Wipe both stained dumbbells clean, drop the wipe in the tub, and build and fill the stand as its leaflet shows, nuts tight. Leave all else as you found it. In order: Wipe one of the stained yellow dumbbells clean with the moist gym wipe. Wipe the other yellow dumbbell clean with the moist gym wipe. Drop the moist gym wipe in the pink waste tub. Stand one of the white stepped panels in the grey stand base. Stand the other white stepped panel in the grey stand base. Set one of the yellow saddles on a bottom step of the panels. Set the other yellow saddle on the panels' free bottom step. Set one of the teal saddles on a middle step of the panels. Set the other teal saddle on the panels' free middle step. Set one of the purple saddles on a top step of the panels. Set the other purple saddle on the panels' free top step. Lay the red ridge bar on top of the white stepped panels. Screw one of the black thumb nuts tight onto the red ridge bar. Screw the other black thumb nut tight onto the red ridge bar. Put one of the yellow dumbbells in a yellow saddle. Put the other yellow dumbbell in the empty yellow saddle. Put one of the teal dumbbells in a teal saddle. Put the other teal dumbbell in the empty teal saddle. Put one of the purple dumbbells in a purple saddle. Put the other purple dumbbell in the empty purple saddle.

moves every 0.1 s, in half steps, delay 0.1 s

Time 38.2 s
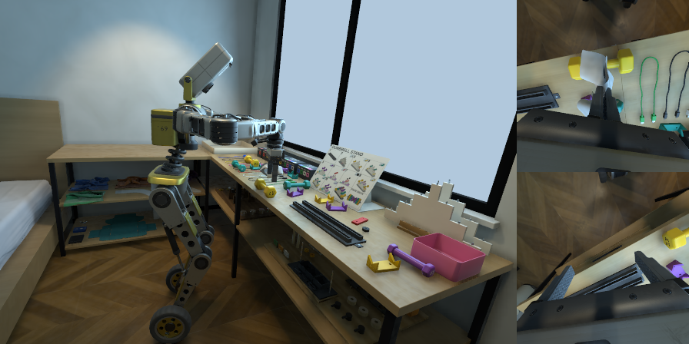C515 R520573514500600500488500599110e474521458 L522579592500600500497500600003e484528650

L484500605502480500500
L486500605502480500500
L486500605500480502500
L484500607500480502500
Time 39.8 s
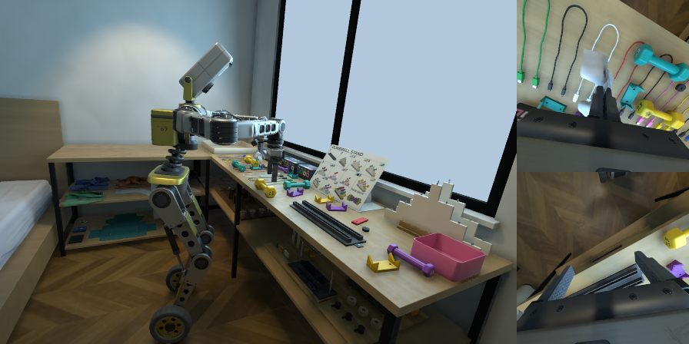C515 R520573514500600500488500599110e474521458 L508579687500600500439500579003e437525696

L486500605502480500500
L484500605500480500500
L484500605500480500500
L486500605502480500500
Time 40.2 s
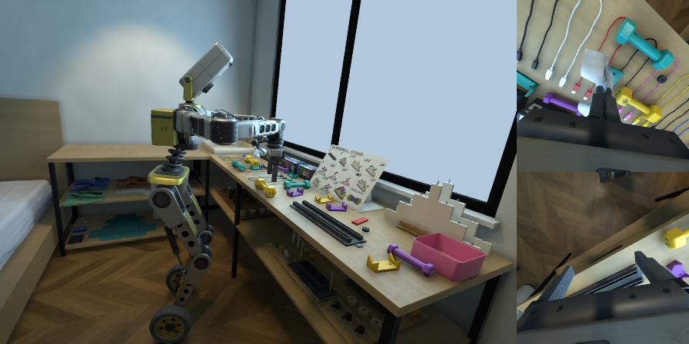C515 R520573514500600500488500599110e474521458 L504579710500600500428500569003e434525698

L488500599502482500500
L490506583502484500500
L493514562502488500500
L496524536502494498500
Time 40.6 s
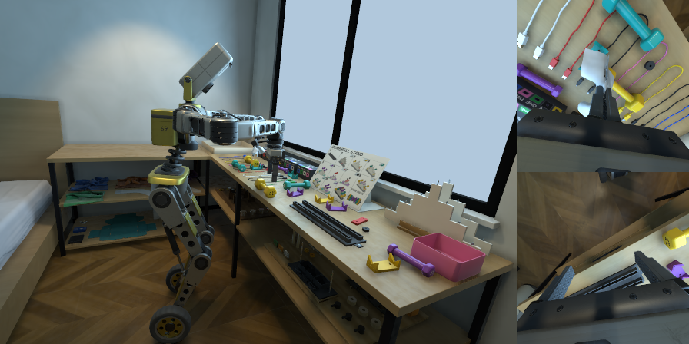C515 R520573514500600500488500599110e474521458 L501580730499600500419500559003e437525696

L498528516
L499518506500498500500
hold
hold
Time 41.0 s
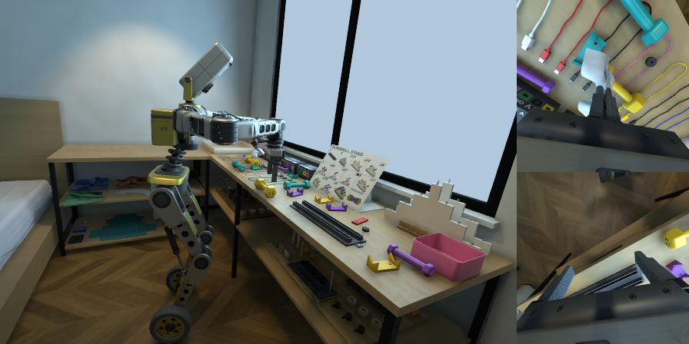C515 R520573514500600500488500599110e474521458 L501585734500600500418500557003e440527695

hold
L500500500
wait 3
L502512498
L502526496
L503542492
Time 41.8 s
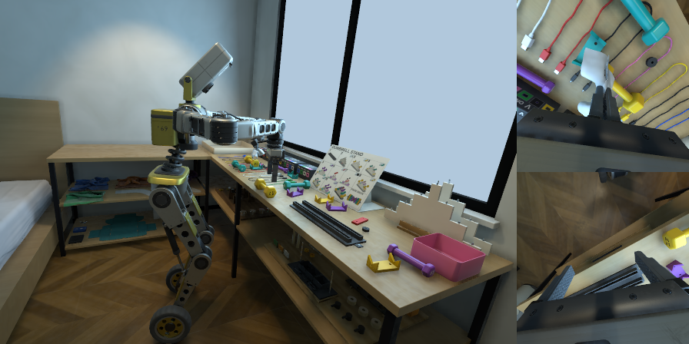C515 R520573514500600500488500599110e474521458 L501586734500600500418500557003e440527695

L501552492
L503550494
L502540496
L500530498
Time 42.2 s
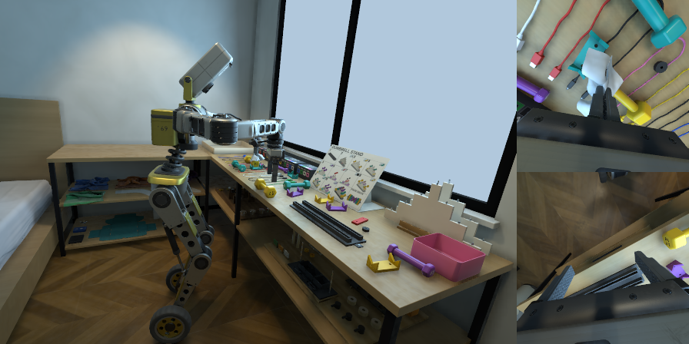C515 R520573514500600500488500599110e474521458 L502596732500600500418500557003e441531695

L498522502
L495512509
L490504517
L486504520
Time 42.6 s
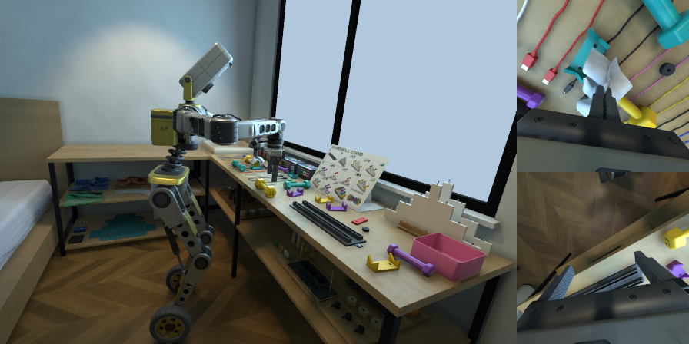C515 R520573514500600500488500599110e474521458 L501600733500600500418500557003e442533694

L486504518
L496502502
L508502483
L513504473e500492504
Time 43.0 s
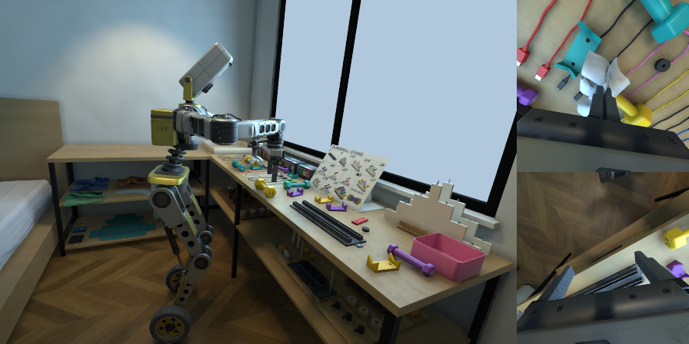C515 R520573514500600500488500599110e474521458 L499600735500600500418500557003e442533694

L513504475e500490502
L505502495
L492502517
L487502529
